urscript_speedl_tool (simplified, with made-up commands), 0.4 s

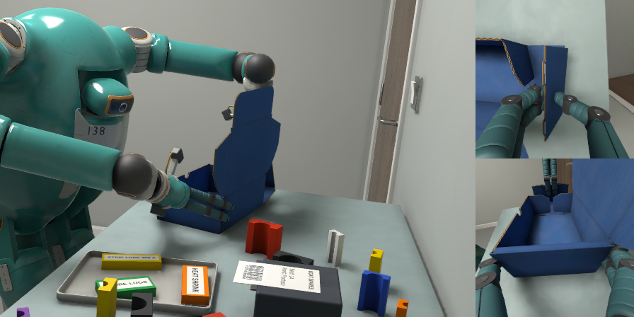R -62 344 1145, 40 41 82, 90 0 -44, 126, tips 0 -83 140, 12 80 143, -12 77 144. L 57 312 1398, -1 100 -4, 43 4 90, 0, tips 0 7 143, 12 -9 145, -12 -8 145. Base. Camera 393, 2 21 98, 100 -9 0

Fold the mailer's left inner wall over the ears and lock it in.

right: speedl(in_tool([0.000, 0.000, 0.000, 0.00, 0.00, 0.00]), a=5)
right: rq_move(0)
right: set_thumb([0.000, 0.000, 0.000])
right: set_index([0.000, 0.000, 0.000])
right: set_middle([0.000, 0.000, 0.000])
left: speedl(in_tool([0.003, -0.088, -0.063, -0.48, -0.01, 0.00]), a=5)
left: rq_move(255)
left: set_thumb([0.000, 0.000, 0.000])
left: set_index([0.000, 0.000, 0.000])
left: set_middle([0.000, 0.000, 0.000])
set_base([0.000, 0.000, 0.000])
